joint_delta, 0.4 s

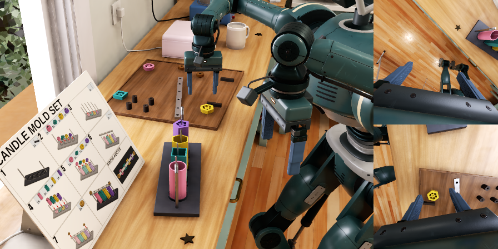R joints 104 67 -99 126 -83 91 -20, 358 -263 112, 0 -2 -100, 98 -20 0, 65. L joints 149 63 -124 104 -61 104 -143, 381 336 284, 0 0 -100, 0 -100 0, 110. Torso joints 368. Base. Camera 733 1017 786, -21 -83 -51, -97 24 0

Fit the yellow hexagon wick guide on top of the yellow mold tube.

R442608469539425452429500 L500500500500499500500500 B500500500
